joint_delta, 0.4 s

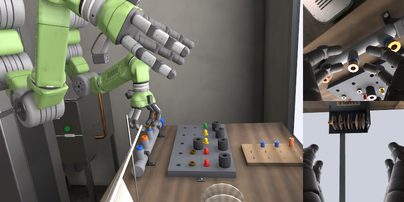R joints 30 -4 54 100 66 -121 -64, 568 -362 367, 82 0 -57, 0 100 0, 126, tips 18 -74 147, 18 74 147, -18 74 147, -18 -74 147. L joints -23 -27 50 90 119 149 18, 375 73 61, 0 0 -100, 56 83 0, 38, tips 18 28 132, 18 -26 131, -18 -27 131, -18 27 131. Torso joints 732. Base. Camera 613 -794 409, -22 94 -26, 97 20 -10

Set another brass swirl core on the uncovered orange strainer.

Ri500500500m500500500 L499488544482470535471502t500500498i500498499m500498500r500502500
